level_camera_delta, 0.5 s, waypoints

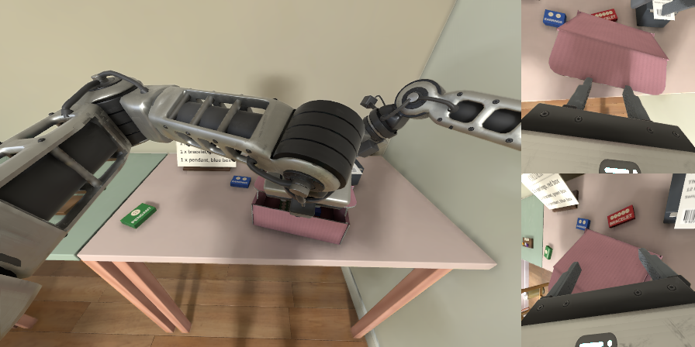R 185 241 410, -49 78 38, 86 39 31, 104. L 79 241 249, 15 82 55, 97 0 -26, 56. Base. Head 14 36. Camera 1358, 0 59 81, 100 0 0

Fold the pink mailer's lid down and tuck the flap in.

R455554542484490513499 L500500500500501500500 B500500500 E499500
